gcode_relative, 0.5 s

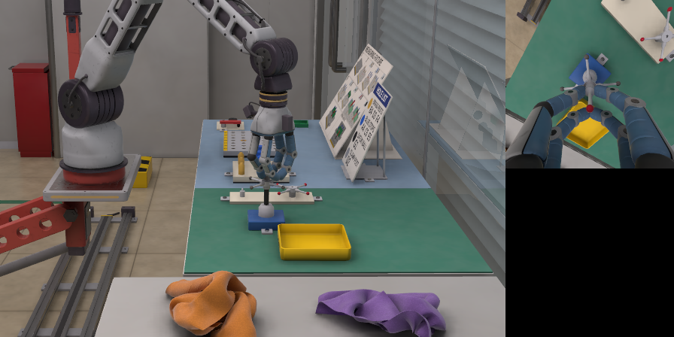R 731 -383 1003, 0 0 -100, 76 65 0, 9, tips 18 -12 146, 18 13 146, -18 5 143, -18 -6 143. Camera 640 -2116 1534, 3 96 -29, 100 -3 1

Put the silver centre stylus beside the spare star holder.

G91 G1 X5.6 Y18.5 Z-0.1 A0.1 B0.0 C62.4 S0.0
